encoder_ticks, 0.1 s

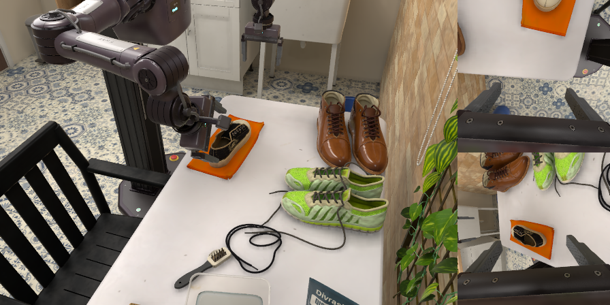R joints 134 86 -134 76 -85 46 -99, 428 -468 239, 19 66 -73, 8 -75 -66, 110. L joints 113 23 -112 114 -70 15 -91, 400 60 186, -1 1 -100, -100 0 1, 110. Torso joints 693. Camera 698 -1146 775, -26 73 -63, 95 32 -2
3569,3031,524,2915,1076,2566,916,110,3339,2314,772,3350,1250,2216,1017,110,693

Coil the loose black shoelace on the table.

done
